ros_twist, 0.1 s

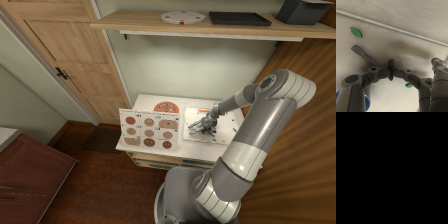R 517 -79 877, -2 16 -99, -16 97 16, 7, tips 0 -18 158, 30 107 170, 0 12 161, -30 107 170. Base. Camera 16 164 1703, 63 6 -77, 10 -100 0

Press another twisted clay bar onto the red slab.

twist: {linear: {x: 0.000, y: 0.000, z: 0.050}, angular: {x: 0.00, y: 0.00, z: 0.00}}
gripper: {position: 0.000}
thumb: {thumb_x: 0.000, thumb_y: 0.000, thumb_z: 0.000}
index: {index_x: 0.000, index_y: -0.026, index_z: 0.010}
middle: {middle_x: 0.000, middle_y: 0.000, middle_z: 0.000}
ring: {ring_x: 0.000, ring_y: -0.029, ring_z: 0.017}
cmd_vel: {linear: {x: 0.000, y: 0.000}, angular: {z: 0.00}}
